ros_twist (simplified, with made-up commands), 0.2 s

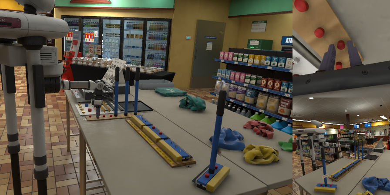R 710 224 34, -1 0 -100, -70 -72 1, 27. Base. Camera -286 -1088 583, 73 64 -24, 66 -74 6

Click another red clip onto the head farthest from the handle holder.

twist: {linear: {x: -0.001, y: -0.001, z: -0.028}, angular: {x: 0.00, y: 0.00, z: 0.00}}
gripper: {position: 0.027}
cmd_vel: {linear: {x: 0.000, y: 0.000}, angular: {z: 0.00}}
